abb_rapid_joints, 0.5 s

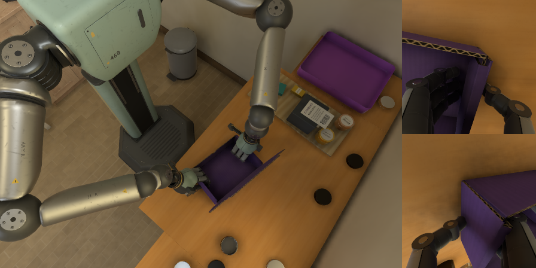R joints 76 51 -109 113 -30 -24 52, 520 -125 31, 38 38 -84, 2 91 41, 10, tips 0 -12 142, 23 16 146, 0 16 146, -23 15 146. L joints 89 17 -117 80 -61 3 62, 563 99 21, 2 -1 -100, 5 100 -1, 28, tips 0 24 145, 23 -23 146, 0 -22 146, -23 -22 147. Torso joints 785. Base. Camera 618 -241 957, -24 28 -93, 75 66 0
T_ROB_R: MoveAbsJ [76.1,50.6,-109.4,112.7,-30.1,-24.2,51.9], vmax, fine, tool0;
T_ROB_R: g_MoveTo 10.0;
T_ROB_R: Set_thumb [0.0,-12.0,141.6];
T_ROB_R: Set_index [23.0,16.5,146.2];
T_ROB_R: Set_middle [0.0,15.6,146.3];
T_ROB_R: Set_ring [-23.0,14.9,145.8];
T_ROB_L: MoveAbsJ [89.0,16.9,-117.3,80.2,-61.4,3.0,61.6], vmax, fine, tool0;
T_ROB_L: g_MoveTo 28.4;
T_ROB_L: Set_thumb [0.0,24.0,145.3];
T_ROB_L: Set_index [23.0,-23.1,146.2];
T_ROB_L: Set_middle [0.0,-22.1,146.3];
T_ROB_L: Set_ring [-23.0,-22.1,146.7];
Set_torso [784.7];
Set_base [0.0,0.0,0.0];

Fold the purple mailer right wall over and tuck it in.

T_ROB_R: MoveAbsJ [77.5,47.8,-108.9,112.6,-36.0,-27.1,56.6], vmax, fine, tool0;
T_ROB_R: g_MoveTo 0.0;
T_ROB_R: Set_thumb [0.0,8.2,131.9];
T_ROB_R: Set_index [23.0,-0.3,139.1];
T_ROB_R: Set_middle [0.0,-1.3,138.2];
T_ROB_R: Set_ring [-23.0,-2.1,137.8];
T_ROB_L: MoveAbsJ [87.8,16.1,-118.2,80.0,-60.5,0.6,62.4], vmax, fine, tool0;
T_ROB_L: g_MoveTo 28.5;
T_ROB_L: Set_thumb [0.0,23.9,145.4];
T_ROB_L: Set_index [23.0,-44.2,151.2];
T_ROB_L: Set_middle [0.0,-21.7,147.0];
T_ROB_L: Set_ring [-23.0,-22.0,146.7];
